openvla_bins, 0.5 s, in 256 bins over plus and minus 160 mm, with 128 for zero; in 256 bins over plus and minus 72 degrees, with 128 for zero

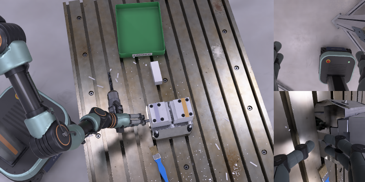R 8 130 1665, 68 10 73, 71 -34 -61, 16, tips 0 -17 145, 12 16 146, -12 16 147. L -517 -563 1868, -1 40 92, 83 51 -22, 126, tips 0 75 145, 12 -74 147, -12 -74 147. Camera 1630, 0 -40 -92

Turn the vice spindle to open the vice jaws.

128 125 116 130 127 128 15 128 128 128 128 128 128 128 128 128 128 128 128 128 128 128 255 128 128 128 128 128 128 128 128 128
